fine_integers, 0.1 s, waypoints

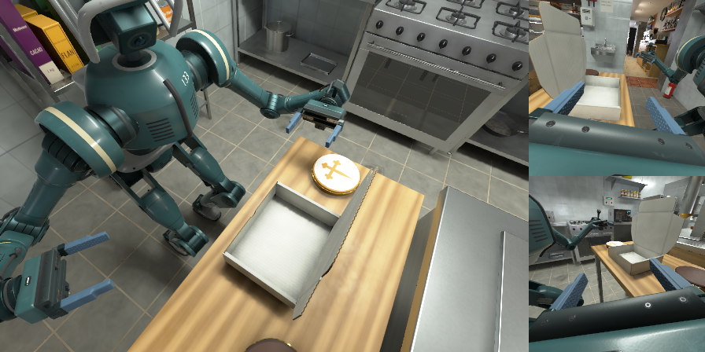R 269 -364 962, 48 88 -7, 86 -45 25, 110. L 457 160 980, 0 -100 -7, -99 1 -13, 110. Base. Camera 589 -325 1458, -27 51 -82, 85 53 5
26949,-36386,96237,-15544,-12074,-16824,11000,45710,16036,98030,11914,-13617,12705,11000,0,0,0

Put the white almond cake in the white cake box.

27244,-35727,96237,-15548,-12070,-16824,11000,45879,16143,98030,11918,-13614,12705,11000,0,0,0
